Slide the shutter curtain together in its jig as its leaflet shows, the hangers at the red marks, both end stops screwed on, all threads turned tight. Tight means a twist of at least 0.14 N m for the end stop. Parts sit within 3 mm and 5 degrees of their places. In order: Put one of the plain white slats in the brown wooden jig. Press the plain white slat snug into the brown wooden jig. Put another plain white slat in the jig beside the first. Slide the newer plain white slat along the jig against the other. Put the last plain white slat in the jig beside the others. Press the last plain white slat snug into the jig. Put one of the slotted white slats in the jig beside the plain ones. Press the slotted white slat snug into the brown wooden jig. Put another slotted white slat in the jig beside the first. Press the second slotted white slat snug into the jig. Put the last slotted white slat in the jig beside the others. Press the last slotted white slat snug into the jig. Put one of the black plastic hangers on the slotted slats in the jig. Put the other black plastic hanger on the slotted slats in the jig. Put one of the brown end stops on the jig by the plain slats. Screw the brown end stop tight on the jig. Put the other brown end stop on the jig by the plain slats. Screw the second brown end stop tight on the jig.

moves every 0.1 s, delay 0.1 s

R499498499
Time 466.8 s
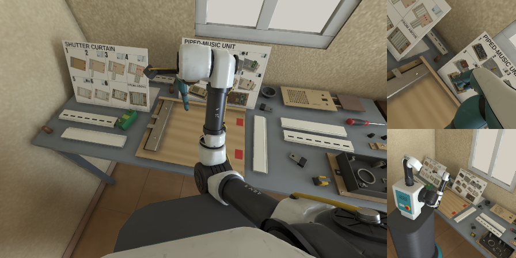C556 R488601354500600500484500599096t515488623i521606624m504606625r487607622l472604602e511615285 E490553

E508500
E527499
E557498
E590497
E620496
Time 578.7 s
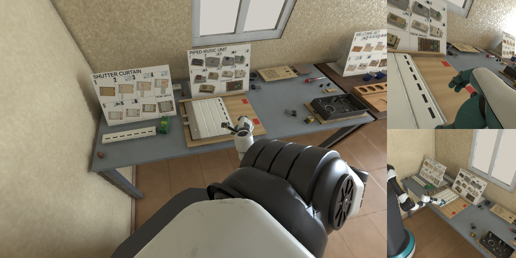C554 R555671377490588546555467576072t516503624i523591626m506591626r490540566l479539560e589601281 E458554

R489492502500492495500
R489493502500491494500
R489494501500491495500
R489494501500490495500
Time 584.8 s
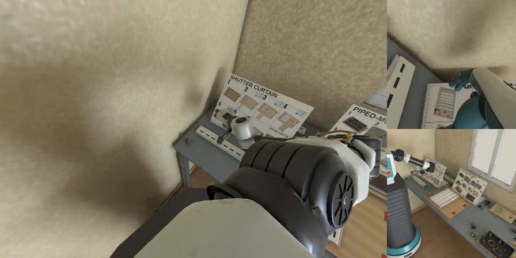C554 R534664378520589540437480575078t515500624i523593626m506593626r490540566l479539560e593589293 E458554

R495504491491477479500
R495504490489476481500
R495504488488476483500
R496504487488475484500
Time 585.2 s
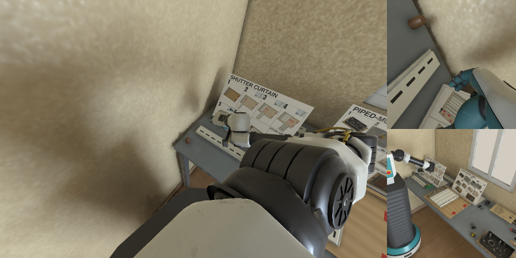C554 R533667374533587538415509552078t515500624i523593626m506593626r490540566l479539560e592588296 E458554

R496504486487475486500
R497503485485475488500
R497502485485475491500
R499502485486476494500
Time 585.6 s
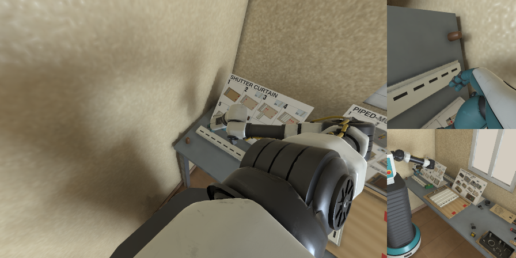C554 R532669368537586534407534516078t515500624i523593626m506593626r490540566l479539560e591584302 E458554

R500501487487478496500
R501500490490483497500
R501500492492488499500
R502500491492486500500
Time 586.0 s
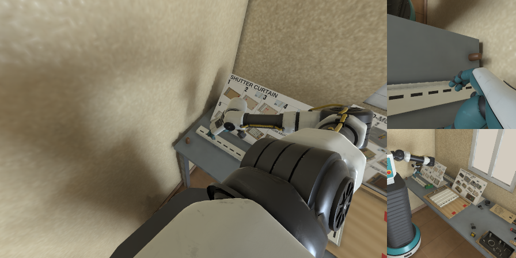C554 R532670363533590530411540479078t515500624i523593626m506593626r490540566l479539560e589580308 E458554

R504500489490481501500
R506500488489477503500
R508500488489475506500
R510499489490475508500
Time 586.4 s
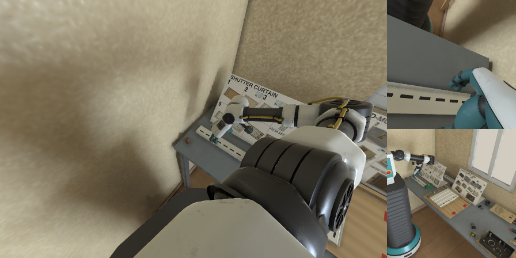C554 R534671359525593526418534455078t515500624i523593626m506593626r490540566l479539560e588577311 E458554

R511499489491475510500
R509499491493480509500
R507498494496485507500
R503498497498492504500
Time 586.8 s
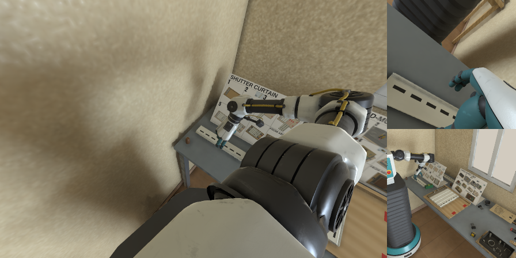C554 R537671354505598519435518426078t515500624i523593626m506593626r490540566l479539560e587573314 E458554

hold
hold
hold
hold
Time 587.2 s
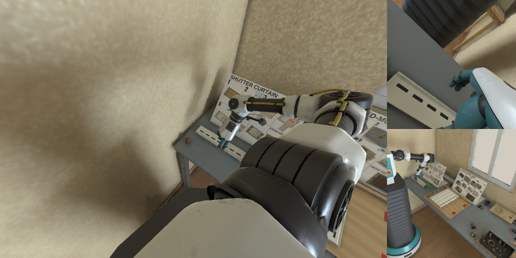C554 R538671354500598518439514422078t515500624i523593626m506593626r490540566l479539560e587574314 E458554

hold
R500498499
R501498499
hold
hold
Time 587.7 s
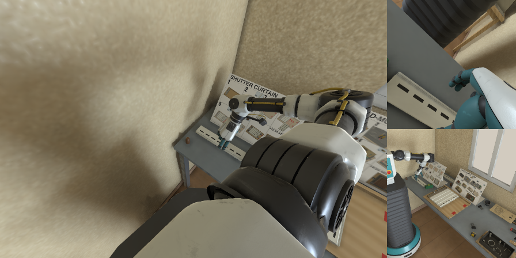C554 R538671354500598518439514422078t515500624i523593626m506593626r490540566l479539560e587573314 E458554

hold
R496505506497500499500t500502500m500499500
R492512512494501500500t500508500i500497500m500497499r500500499l500500499
R488519516491501500500t500503501i500499500m500499500r500501500l500501500
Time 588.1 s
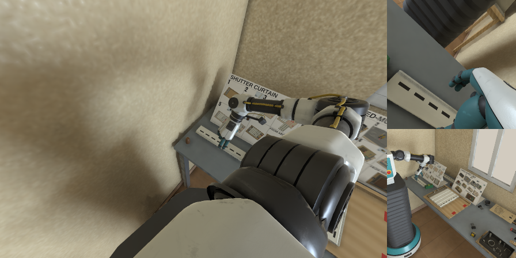C554 R538673356501599515439512422076t515501624i523593626m506593626r490540566l479539559e587577313 E458554

R487522518490501500500t500508500i500496500m500496500r500500499l500501499
R486522515490500500500t500498500i500499500m500499500r500500501l500500501
R489520510493500499500
R494517504497500499500
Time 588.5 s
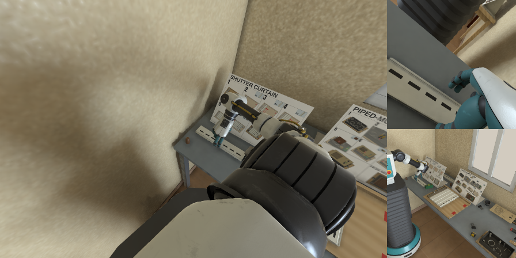C554 R533682361499600501439501421068t515506625i523590626m506590625r490540566l478539559e568604311 E458554

R498515500
R500511499
hold
hold
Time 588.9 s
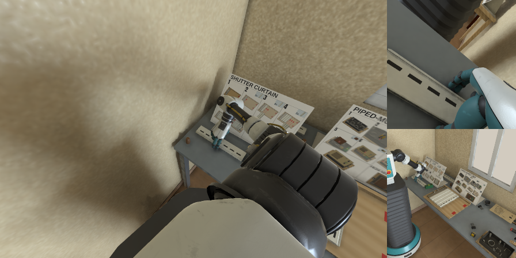C554 R532688362500600500438500421071t515504625i523590626m506590625r490540566l478539560e559610312 E458554

Rt500504500i500496500m500495500
hold
Rt500504500i500496500m500495500
Rt500504500i500496500m500495500
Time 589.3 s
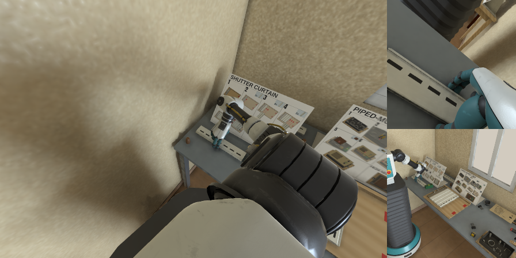C554 R532688362500600500438500421064t515507625i523587626m506586625r490540566l478539560e559610312 E458554

Ri500496500m500495500
Rt500504500i500496500m500495500
Rt500504500i500495500m500499500
Rt500499500m500501500
Rt500501500i500499500m500499500
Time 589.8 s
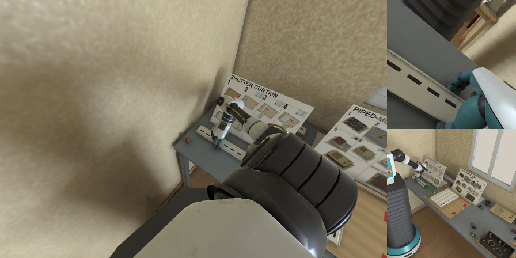C554 R532688362500600500438500421057t515510625i523581626m506582625r490540566l478539560e559610312 E458554

Rt500508499i500497499m500495499r500500498l501500498
Rt501515499i500495500m500493499r500500497
Rt501517498i500493499m500492498r500500497l501501497
Rt501517498i499491499m500491498r500500497
R499493499r500500497l501500497
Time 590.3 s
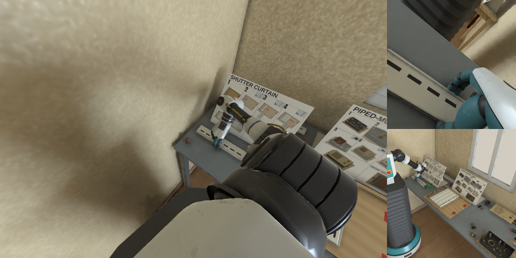C554 R533688362500600500438500421054t516512624i524580625m506581625r490540563l479540557e559610312 E458554

R499485499r500500497l500500498
R499476499r500500497l500500498
R499472499r500500497l500500498
R500474499
